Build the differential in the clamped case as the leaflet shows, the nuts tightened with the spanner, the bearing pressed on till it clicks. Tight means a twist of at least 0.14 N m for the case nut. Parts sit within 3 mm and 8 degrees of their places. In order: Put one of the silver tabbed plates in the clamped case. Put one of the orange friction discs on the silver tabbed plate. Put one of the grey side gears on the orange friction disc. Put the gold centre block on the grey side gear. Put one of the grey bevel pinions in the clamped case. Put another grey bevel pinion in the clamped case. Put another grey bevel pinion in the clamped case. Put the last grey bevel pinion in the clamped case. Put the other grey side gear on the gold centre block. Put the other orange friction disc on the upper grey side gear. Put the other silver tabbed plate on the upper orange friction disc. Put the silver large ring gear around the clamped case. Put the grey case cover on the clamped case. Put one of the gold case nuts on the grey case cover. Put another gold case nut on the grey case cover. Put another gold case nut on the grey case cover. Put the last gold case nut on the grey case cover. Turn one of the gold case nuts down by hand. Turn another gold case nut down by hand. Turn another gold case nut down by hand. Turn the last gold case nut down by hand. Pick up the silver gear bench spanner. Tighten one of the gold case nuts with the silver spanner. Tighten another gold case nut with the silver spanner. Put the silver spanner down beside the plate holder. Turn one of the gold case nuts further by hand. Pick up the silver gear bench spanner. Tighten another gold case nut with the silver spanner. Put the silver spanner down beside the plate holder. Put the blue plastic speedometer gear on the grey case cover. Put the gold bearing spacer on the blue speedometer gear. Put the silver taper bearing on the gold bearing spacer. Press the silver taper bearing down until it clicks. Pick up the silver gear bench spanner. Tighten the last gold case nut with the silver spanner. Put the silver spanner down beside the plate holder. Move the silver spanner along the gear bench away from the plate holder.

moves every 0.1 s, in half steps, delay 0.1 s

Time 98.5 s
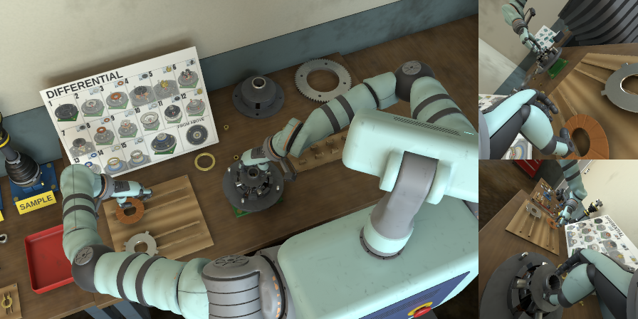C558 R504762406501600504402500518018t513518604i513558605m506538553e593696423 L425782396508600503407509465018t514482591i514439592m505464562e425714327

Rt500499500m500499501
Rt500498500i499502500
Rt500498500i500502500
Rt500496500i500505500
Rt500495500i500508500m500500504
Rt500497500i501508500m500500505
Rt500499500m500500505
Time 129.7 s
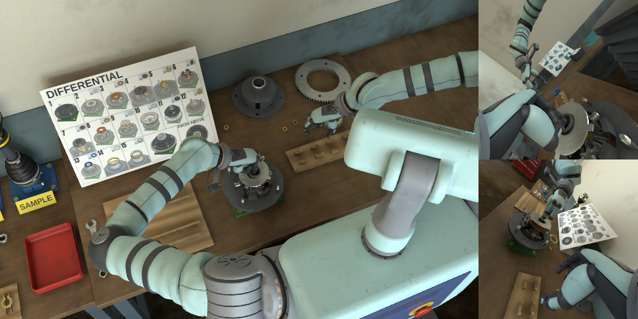C558 R548754430500600501402499517028t513512605i512567605m505537562e636678416 L503761406525596509409526467000t518463567i515460605m505463563e430717336

L495500494
L495496494
L495496494
L496498496
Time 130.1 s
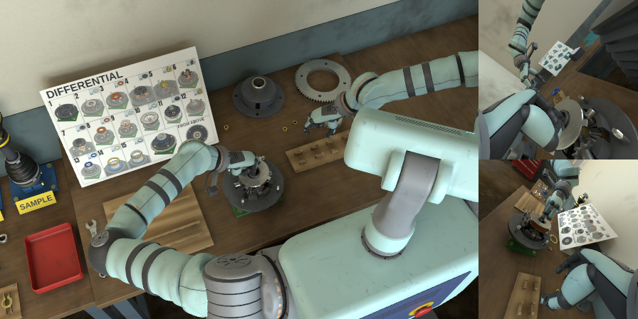C558 R548754430500600501402499517028t513512605i512567605m505537562e636678416 L502762405525596509409526467000t518463567i514459605m505463563e430717335

hold
hold
L501490499i500502499
L501482499
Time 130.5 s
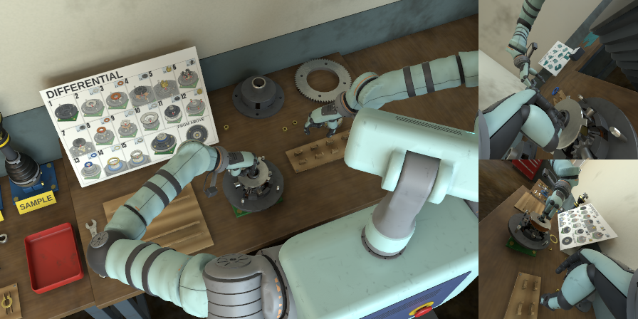C558 R548754430500600501402499517028t513512605i512567605m505537562e636678416 L502761405525597509409526467000t518463567i514459605m505463563e430717335

L492478491i500502499
L478478482i500502499
L465486473i500502499
L459496469
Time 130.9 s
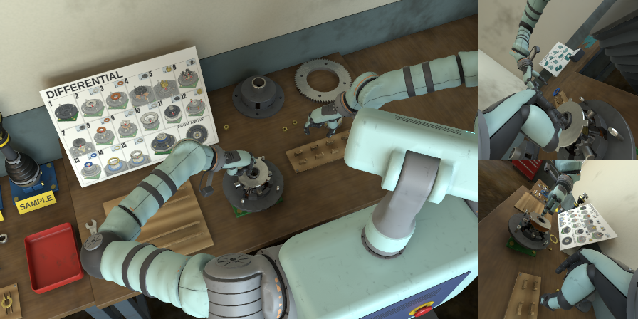C558 R548754430500600501402499517028t513512605i512567605m505537562e636678416 L498758402524597509409526467000t518463567i515461604m505463563e427714331

L466500471
L476498479
L488498489
hold
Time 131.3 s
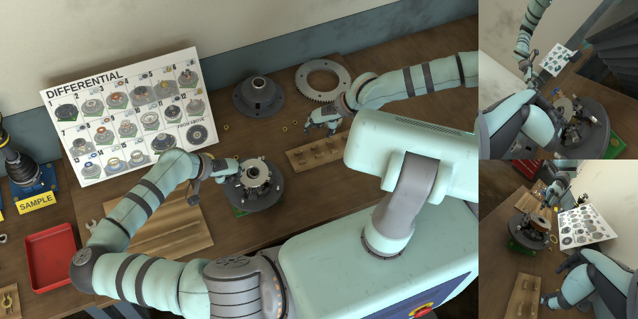C558 R548754430500600501402500518028t513512605i512567605m505537562e636678416 L492758398525596509409526467000t518463567i515462603m505463563e424713325

hold
hold
hold
L503506500
L505514503
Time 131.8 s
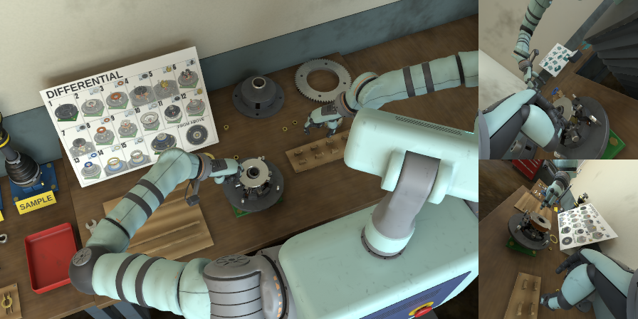C558 R548754430500600501402500517028t513512605i512567605m505537562e636678416 L492759398525596509409526467000t518463567i515462603m505463563e424713326

L507518505
L508518506
L510510505
L508502503
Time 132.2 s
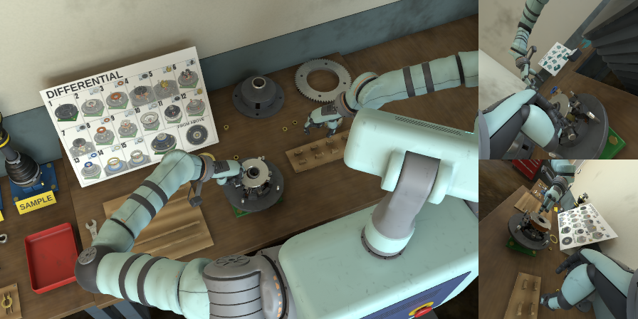C558 R548754430500600501402500517028t513512605i512567605m505537562e636678416 L494763400525596509409526467000t518463567i515462603m505463563e426716327

L506494500
L503488500
L504474502i500500501
L512464505
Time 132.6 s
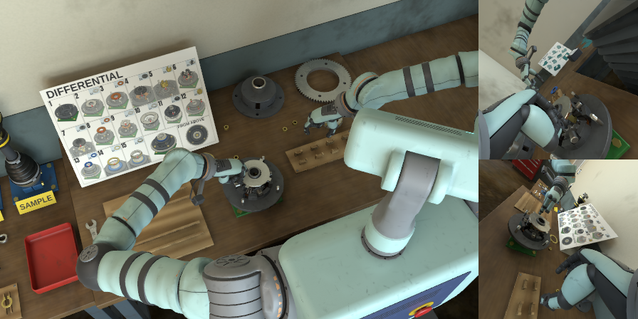C558 R548754430500600501402500517028t513512605i512567605m505537562e636678416 L495760400525597509409526467000t518463567i515462604m505463563e426715328

L529472517
L542484526i500498501
L542492526
L533494519
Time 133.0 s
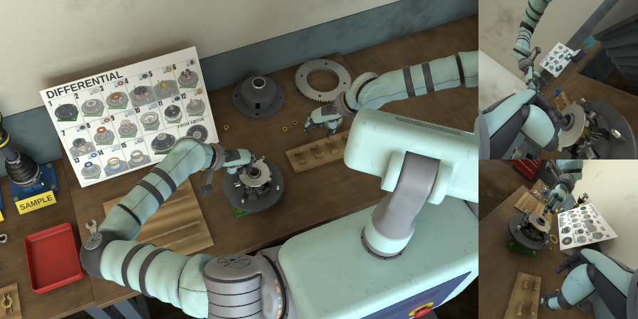C558 R548754430500600501402500517028t513512605i512567605m505537562e636678416 L502757405525597509409526467000t518463567i515460605m505463563e429715336

L516494509
L506496500
hold
hold
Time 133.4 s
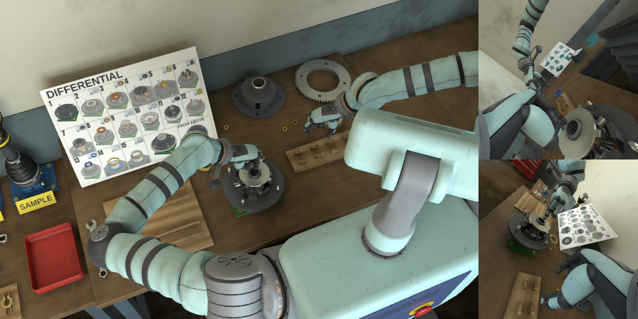C558 R548754430500600501402499517028t513512605i512567605m505537562e636678416 L504757407525597509409526467000t518463567i515459605m505463563e430715338

hold
hold
L497504497
L496512496
L495516494
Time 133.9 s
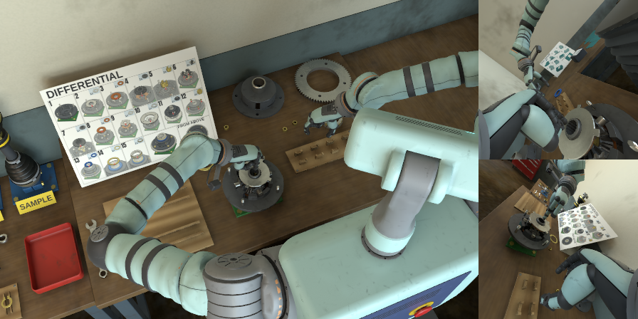C558 R548754430500600501402499518028t513512605i512567605m505537562e636678416 L504758407525597509409526467000t518463567i515459605m505463563e430716337

L493518495
L492514494
L493506493
L493500493
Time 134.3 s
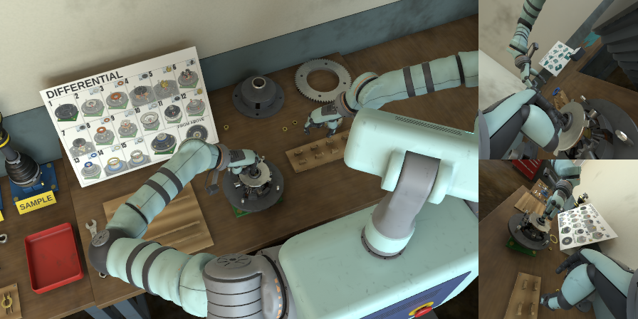C558 R548754430500600501402499517028t513512605i512567605m505537562e636678416 L502761406525596509409526467000t518463567i515459605m505463563e430718335

L495496494
L500486497e494486505
L503476500i500502499e495482510
L504470502
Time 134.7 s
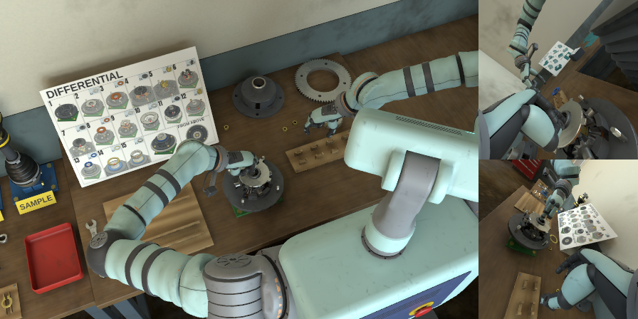C558 R548754430500600501402500518028t513512605i512567605m505537562e636679416 L502760405525597509409526467000t518463567i515459605m505463563e429715336

L504472499
L503482497i500501500
hold
Li500501500
